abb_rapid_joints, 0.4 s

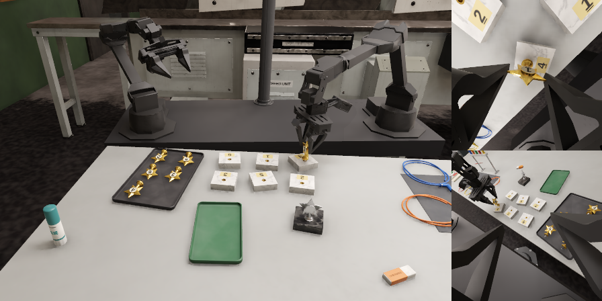R joints 35 -57 139 8 43 176, 247 -312 255, 62 56 -55, 63 -77 -8, 66. L joints 53 34 67 0 80 158, 366 61 70, 1 0 -100, -97 -25 -1, 49. Camera 1206 -180 526, -87 0 -49, 1 100 0
T_ROB_R: MoveAbsJ [35.4,-57.5,138.7,8.2,42.8,175.8], vmax, fine, tool0;
T_ROB_R: g_MoveTo 66.0;
T_ROB_L: MoveAbsJ [53.3,33.6,66.7,-0.4,79.7,157.8], vmax, fine, tool0;
T_ROB_L: g_MoveTo 48.6;

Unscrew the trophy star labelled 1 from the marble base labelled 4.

T_ROB_L: MoveAbsJ [53.4,33.6,66.6,-0.2,79.7,170.8], vmax, fine, tool0;
T_ROB_L: g_MoveTo 65.6;
